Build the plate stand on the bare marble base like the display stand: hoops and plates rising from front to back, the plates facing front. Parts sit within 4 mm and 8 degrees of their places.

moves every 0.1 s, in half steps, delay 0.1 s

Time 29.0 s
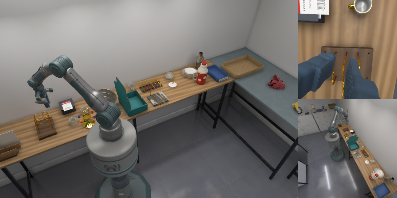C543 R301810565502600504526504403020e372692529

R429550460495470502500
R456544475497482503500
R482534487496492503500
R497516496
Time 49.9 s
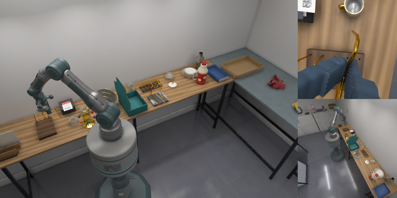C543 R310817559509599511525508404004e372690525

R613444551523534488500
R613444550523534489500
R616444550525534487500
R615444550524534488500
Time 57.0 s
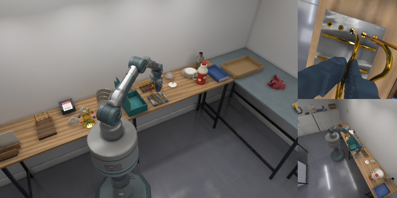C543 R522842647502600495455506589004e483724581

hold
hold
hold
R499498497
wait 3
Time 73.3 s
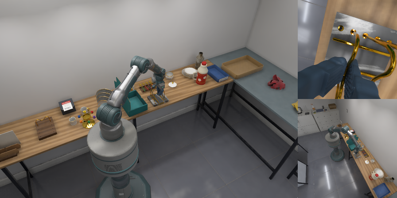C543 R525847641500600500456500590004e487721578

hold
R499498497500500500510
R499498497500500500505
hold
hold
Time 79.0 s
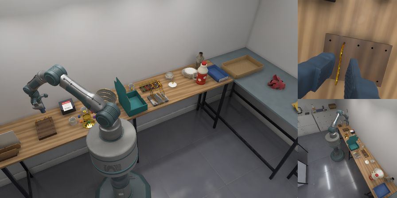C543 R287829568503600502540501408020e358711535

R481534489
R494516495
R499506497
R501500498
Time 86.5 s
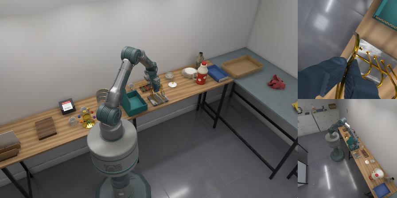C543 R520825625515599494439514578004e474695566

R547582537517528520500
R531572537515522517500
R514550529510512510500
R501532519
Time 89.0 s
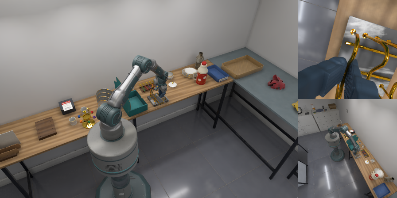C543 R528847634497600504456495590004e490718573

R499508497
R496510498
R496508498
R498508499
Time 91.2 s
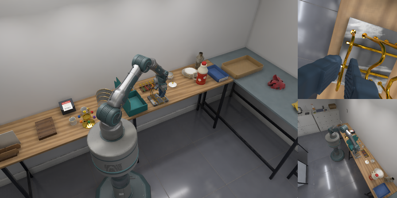C543 R528842633497600505456494590011e490715572

R476412446
R464398442
R457390447502500501500
R458398455
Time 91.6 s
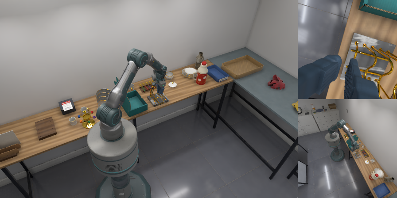C543 R523823622498600504456495590011e484698562

R465416463
R475442474
R484462483
R491482491499500502500
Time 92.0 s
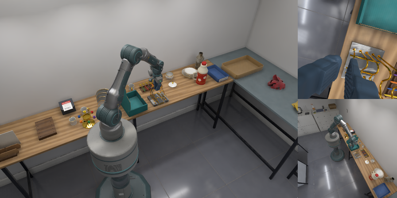C543 R517808616498600505456495590011e476684552

hold
R497498496
hold
hold
B500498501
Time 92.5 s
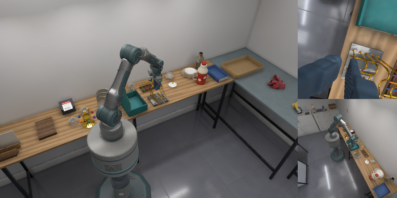C543 R516806615497600505456495590011e475683550

B499493504
B499488507
B498483509
B498479511
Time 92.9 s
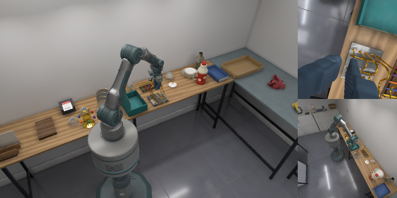C543 R518806616497600505455495589011e477683551

B498474514
B497469517
B497465519
B496461522
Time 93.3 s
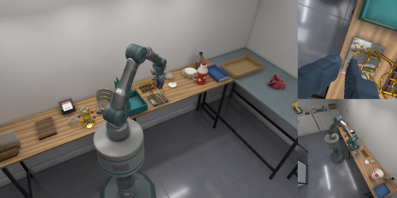C543 R523806619497600504452495587011e485683552

B496456524
B496452526
B496448528
B496445530
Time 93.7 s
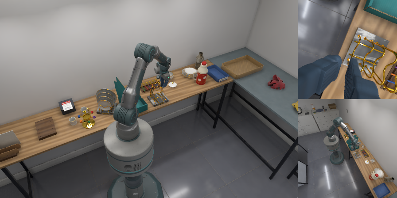C543 R532806624497600504446495584011e499683555

B496441532
B495438534
B495435536
B495433537
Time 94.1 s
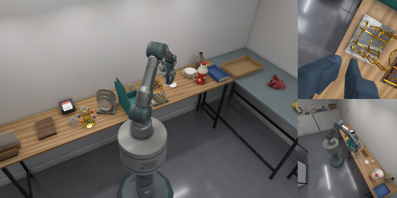C543 R544806632496600504438495578011e517683560

B495430538
B495428539
B495426540
B495425541
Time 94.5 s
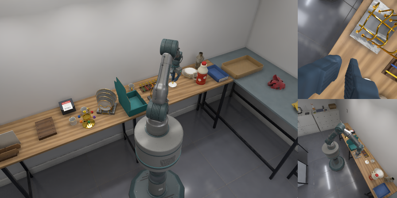C543 R557806643496600503430495571011e538683569

B495424542
B495423542
B495423542
B495422542
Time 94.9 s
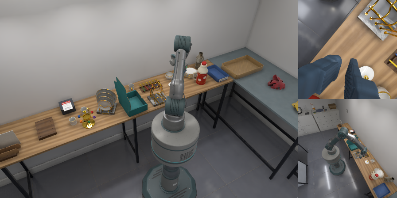C543 R569806657496600503422495562011e560683581

B495422543
B494423542
B494424542
B495425541
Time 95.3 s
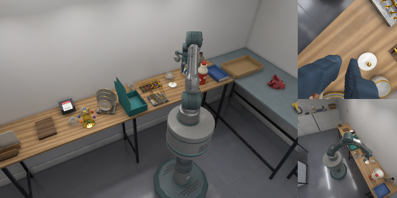C543 R580806673495600502415495552011e580683596

B495426541
B495427540
B495429539
B495432537
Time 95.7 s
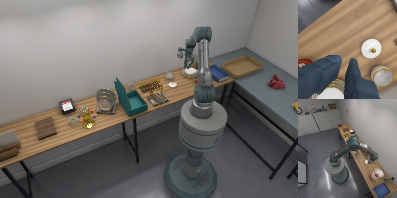C543 R589806689495600502409495541011e598683613

B495434535
B495437534
B496440533
B496444531
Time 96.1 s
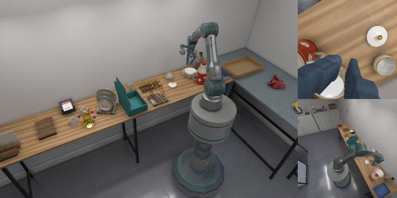C543 R595806705495600501405495531011e612683630

B496447529
B496451527
B496454525
B496458523
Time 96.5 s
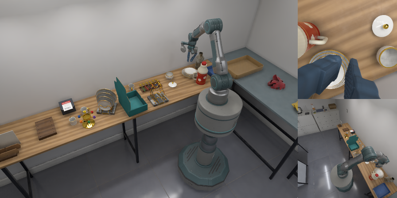C543 R599806717495600501403495523011e622683644

B497463520
B497468518
B498472515
B498477513
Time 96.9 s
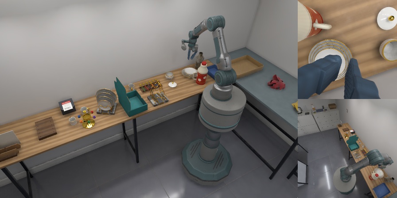C543 R601806727495600500402495517011e629683655

B498482510
B498487507
B499491505
hold
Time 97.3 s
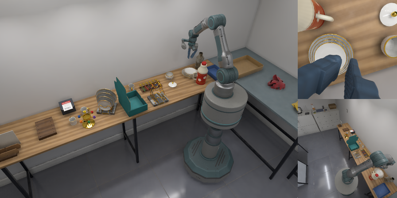C543 R602806731495600500401495514011e632683660

hold
hold
hold
hold
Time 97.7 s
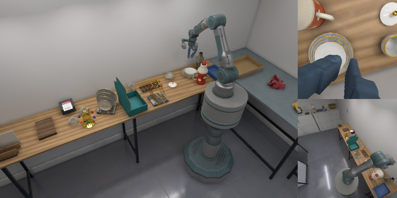C543 R601806732495600500401495514011e632683661

hold
hold
R501502496500488498500
R501506496497476496489
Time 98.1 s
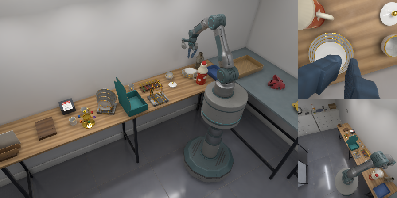C543 R602806732495600500401495514011e632683661

R504510498498462496500
R504514498496452494500
R506516496494444494500
R504518497495442493500
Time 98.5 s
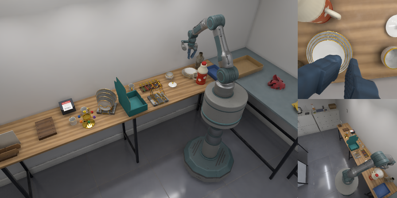C543 R602809732498600497401498488011e631685664

R505518497495440493500
R505518498494440492500
R507520499493440492500
R507518500493440493500
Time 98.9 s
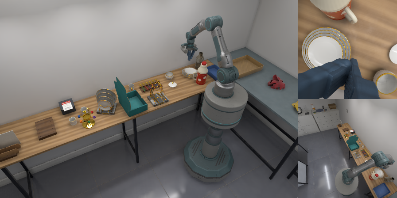C543 R603813732506600494415501447000e628689667

R507518501492440494500
R507516501493440493500
R506518501492440494500
R506518501491440494500
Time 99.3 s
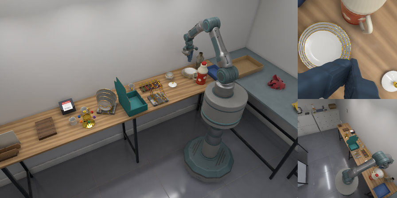C543 R604818732514599492446501416000e625693670

R507518501490440494500
R508518504491440493500
R505516505490440494500
R505518505489440493500
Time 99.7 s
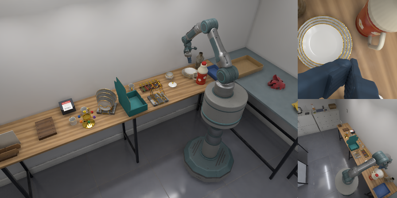C543 R606822733522597493487496401000e622697672

R506518504490440492500
R506516505491440493500
R505516505489442493500
R504516506488442491500
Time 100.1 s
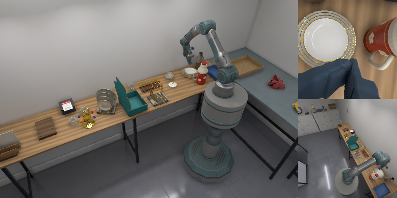C543 R606827735529596497530488405000e619700674

R504518506488440492500
R503518507489440491500
R504516508489442491500
R503516509488442490500
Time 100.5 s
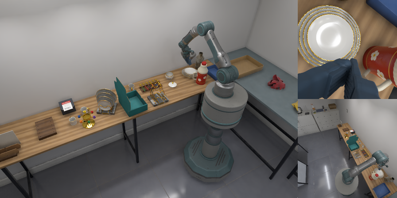C543 R607831737535594503566478428000e616703675

R502516509487442490500
R501518509488442491500
R500516509487440490500
R501516510486440490500
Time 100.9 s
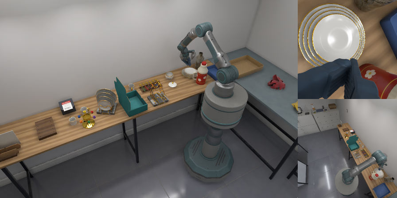C543 R607835739539592510587467464000e614706676

R500516510488442490500
R499518510487442489500
R498516510486442490500
R497516510488444488500
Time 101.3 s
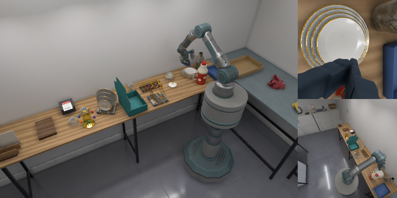C543 R607839742540590518591458507000e612708677

R498514508490450489500
R499512504491456490500
R499508502494470495500
R499504502497482498500
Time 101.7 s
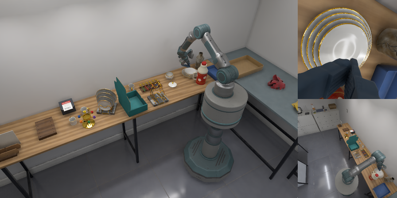C543 R606843744539588525577453543000e611710677

R500500500498492499500
hold
hold
hold
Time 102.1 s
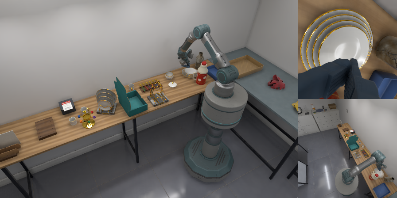C543 R606844745538588526573453550000e611711677

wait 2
R520506509
R540516523
R558528535
R564532542
